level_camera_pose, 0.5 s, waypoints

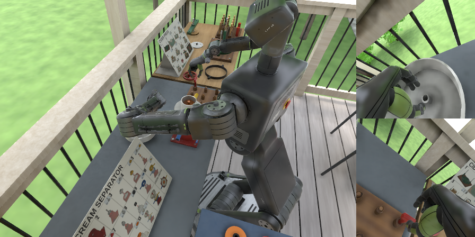R 102 828 1186, 0 100 -1, -95 0 31, 19, tips 15 23 124, 15 71 125, 6 43 74, -10 40 66, -22 39 59. L -217 891 802, -5 100 -1, 100 5 6, 36, tips 15 -21 124, 24 -73 125, 6 -72 126, -10 -40 66, -21 -39 60. Base. Camera 964, -1 72 69, 100 1 0
R525707546500600499405500531019t500500500i500500500m500500500r500500500l500500500 L446723451495600499600505506036t500500500i500500500m500500500r500500500l500500500 B500500500

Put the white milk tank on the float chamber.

Ri500499500m500500499r500500499 L446732451495600500600505506036m500500499
